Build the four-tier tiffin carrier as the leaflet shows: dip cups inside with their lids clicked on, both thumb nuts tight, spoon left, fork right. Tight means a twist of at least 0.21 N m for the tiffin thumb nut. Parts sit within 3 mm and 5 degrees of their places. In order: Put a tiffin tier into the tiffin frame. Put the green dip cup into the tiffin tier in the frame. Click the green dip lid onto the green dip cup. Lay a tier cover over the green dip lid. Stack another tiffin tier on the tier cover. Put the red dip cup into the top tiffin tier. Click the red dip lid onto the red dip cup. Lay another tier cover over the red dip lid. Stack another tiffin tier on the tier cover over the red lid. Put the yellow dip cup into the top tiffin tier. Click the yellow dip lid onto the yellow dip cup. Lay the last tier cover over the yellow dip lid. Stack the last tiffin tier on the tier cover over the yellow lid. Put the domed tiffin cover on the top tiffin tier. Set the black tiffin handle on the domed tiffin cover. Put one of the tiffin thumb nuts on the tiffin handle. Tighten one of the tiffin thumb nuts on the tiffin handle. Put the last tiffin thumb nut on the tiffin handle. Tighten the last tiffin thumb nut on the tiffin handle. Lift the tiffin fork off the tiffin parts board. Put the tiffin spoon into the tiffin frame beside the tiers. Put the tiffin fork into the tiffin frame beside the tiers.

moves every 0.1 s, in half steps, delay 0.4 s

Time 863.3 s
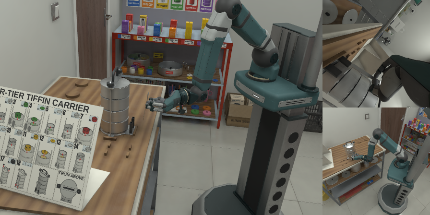C527 R488644546400502509491496400000t518535606i519553609m507545564e562554583

R473500492497502493500
R473500494495502493500
R473500494496502491500
R475498495498502491500
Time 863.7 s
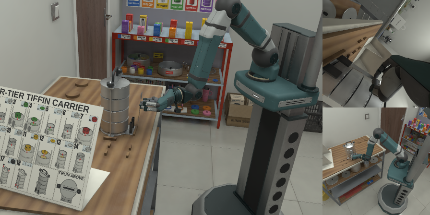C527 R481644545401509510489494401000t518535606i519553609m507545564e562554584

R485498495
hold
hold
Rt501504498i501496497
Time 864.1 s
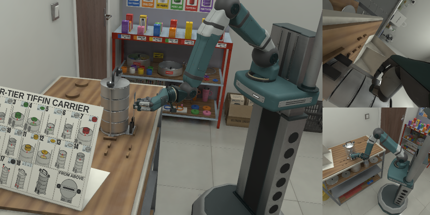C527 R476644544402513511488492401000t518535606i519553609m507545564e562554585

hold
hold
hold
R500504500
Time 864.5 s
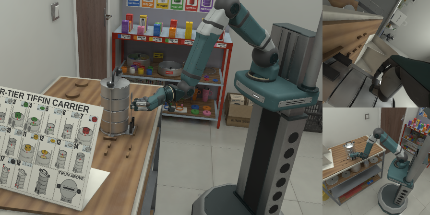C527 R474644543402515512487492401000t518535606i519553609m507545564e562554585

R498510500
R498512500
R500512500
hold
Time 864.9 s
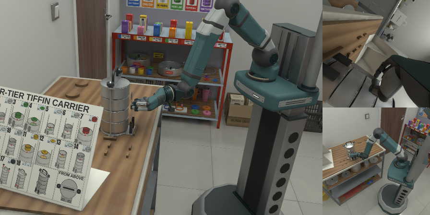C527 R475644543402515512487492401000t518534607i520553608m507545564e561554585

hold
hold
hold
hold
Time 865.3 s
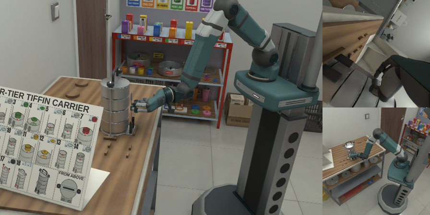C527 R474646543402515512487492401000t518534607i520553608m507545564e561555584

hold
hold
R500498500
R500494500
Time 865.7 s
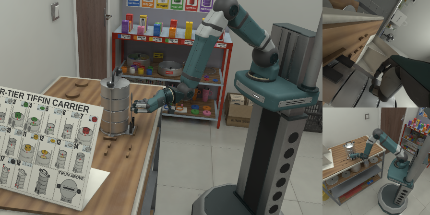C527 R474646543402515512487492401000t518534607i520553608m507545564e560556584

R500494500
Rt501505497i500498500
R500498500
hold
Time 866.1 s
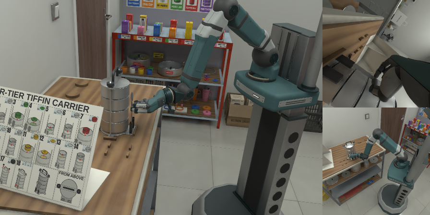C527 R474646543402515512487492401000t518534607i520552607m507545564e561555584

hold
hold
hold
R501500504
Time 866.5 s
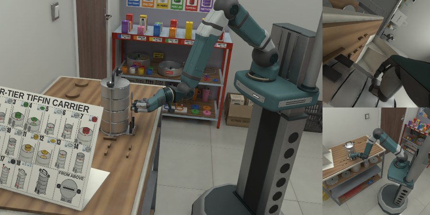C527 R474645543402515512487492401000t518534607i520552608m507545564e561555585

R501500506
R500500508
R501502506
R501502504500500500500
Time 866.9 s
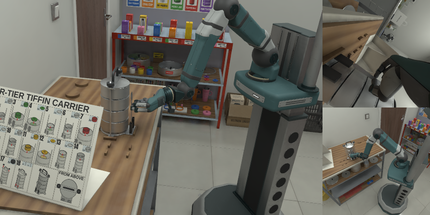C527 R474645543402515512487492401000t518534607i520553608m507545564e561555585

hold
hold
hold
hold
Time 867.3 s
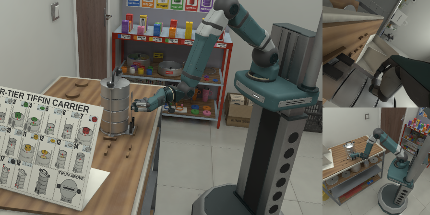C527 R475645544402515512487492401000t518534607i520553608m507545564e561555585

hold
hold
R500504500
R502506500
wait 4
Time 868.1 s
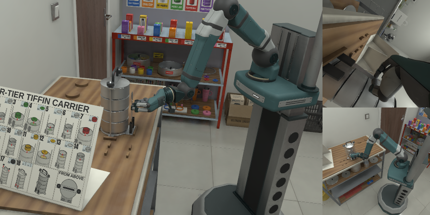C527 R475646544402515512486492401000t518534607i520553608m507545564e560555585

hold
hold
hold
R500506500
R500510500
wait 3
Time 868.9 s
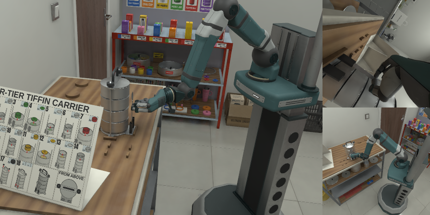C527 R475646544402515512486492401000t518534607i519553608m507545564e560555585

hold
Rt499503499i500497498
Rt499502500
hold
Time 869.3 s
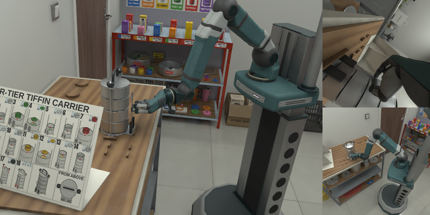C527 R475647544402515512486492401000t519536606i520552608m507545564e560556585

Rt500502500
Ri501497499
hold
Rt500501500i500499499m500500501
